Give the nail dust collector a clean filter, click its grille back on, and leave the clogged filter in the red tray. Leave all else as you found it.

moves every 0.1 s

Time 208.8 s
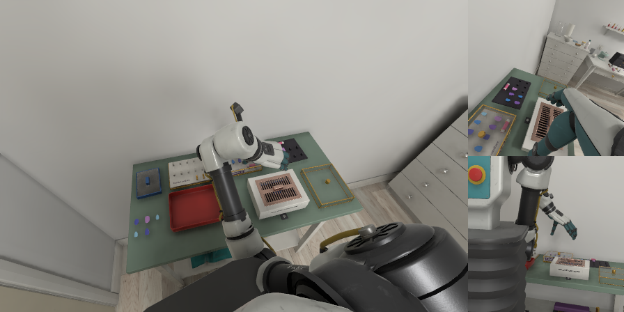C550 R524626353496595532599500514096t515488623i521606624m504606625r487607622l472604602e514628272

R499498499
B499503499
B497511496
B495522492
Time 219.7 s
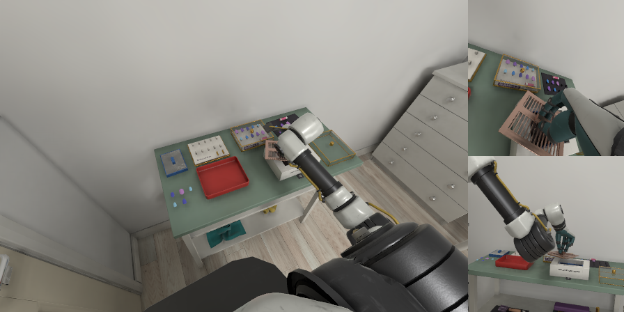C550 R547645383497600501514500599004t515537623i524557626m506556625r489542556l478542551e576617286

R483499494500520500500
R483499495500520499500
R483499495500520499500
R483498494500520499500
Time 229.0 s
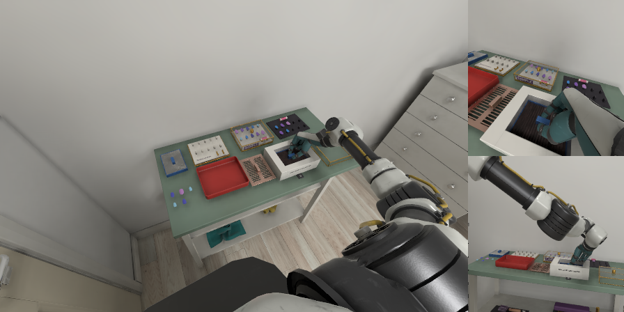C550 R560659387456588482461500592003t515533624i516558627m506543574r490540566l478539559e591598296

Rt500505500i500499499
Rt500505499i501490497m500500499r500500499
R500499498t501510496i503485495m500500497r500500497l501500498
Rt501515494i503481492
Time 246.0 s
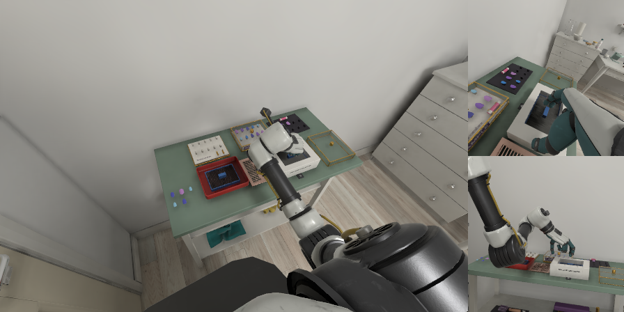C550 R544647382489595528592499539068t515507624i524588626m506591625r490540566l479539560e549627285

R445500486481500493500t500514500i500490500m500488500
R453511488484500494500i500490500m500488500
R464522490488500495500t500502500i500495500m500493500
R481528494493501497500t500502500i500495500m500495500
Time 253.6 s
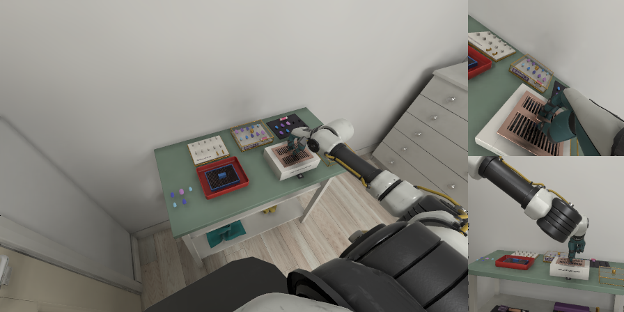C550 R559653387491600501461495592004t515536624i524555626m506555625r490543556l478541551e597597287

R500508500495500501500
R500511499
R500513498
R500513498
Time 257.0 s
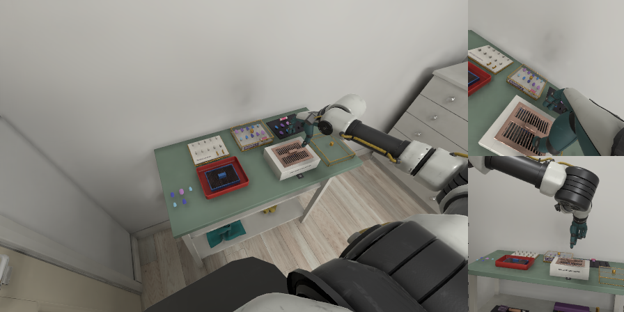C550 R559635387490599498462498592062t515508624i524586626m506586625r490540566l479539559e606576292

done
